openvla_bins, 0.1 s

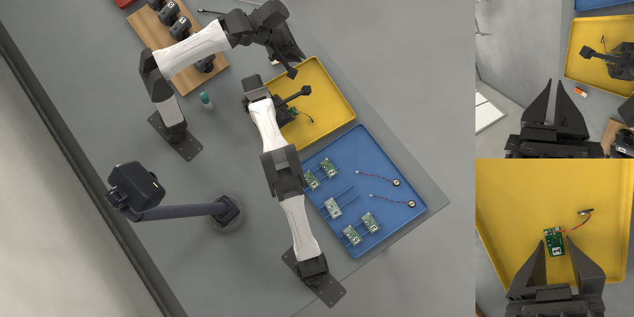R 158 -140 1931, 35 15 92, 50 80 -32, 42. L 170 -271 1723, 65 7 76, -68 49 54, 13. Camera 1834, -12 -29 -95

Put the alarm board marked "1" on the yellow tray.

128 128 128 128 128 128 141 128 128 128 128 128 128 44
